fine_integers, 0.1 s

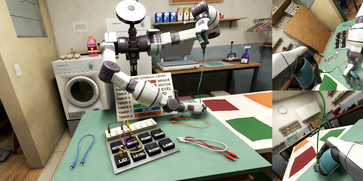R 569 395 31, -58 69 -44, 74 67 7, 7, tips 21 38 153, 24 78 155, 9 54 93. L 607 365 436, 15 26 -95, -87 50 0, 0, tips 25 -44 133, 27 -71 136, 9 -56 78. Base. Camera 1442 -127 536, -93 8 -35, 11 99 -7
56871,39545,3109,-8027,-19128,-5955,749,2097,3812,15293,2365,7779,15469,880,5424,9278,60673,36485,43601,-14345,24811,2190,0,2461,-4412,13340,2706,-7053,13550,856,-5623,7820,0,0,0

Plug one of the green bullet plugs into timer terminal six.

56872,39551,3116,-8026,-19129,-5955,754,2197,3912,15293,2410,7757,15468,879,5428,9297,60647,36463,43596,-14346,24812,2190,0,2557,-5058,13020,2828,-6414,13206,859,-5625,7811,4,4,2
